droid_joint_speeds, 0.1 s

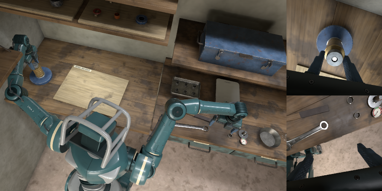R joints 132 3 105 76 46 87 108, 391 -545 1073, 0 0 -100, 0 -100 0, 110. L joints 122 74 -104 55 87 -109 -100, 399 642 1014, -1 1 -100, 98 18 -1, 46. Torso joints 304. Base. Camera -185 -211 2096, 50 11 -86, 34 -94 8

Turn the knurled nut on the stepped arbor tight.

[0.00, -0.01, 0.00, 0.01, 0.00, 0.00, -0.01, 0.00, 0.34, 0.02, -0.47, 0.06, 0.16, 0.11, 2.13, 0.59, 0.001, 0.000, 0.000, 0.00]
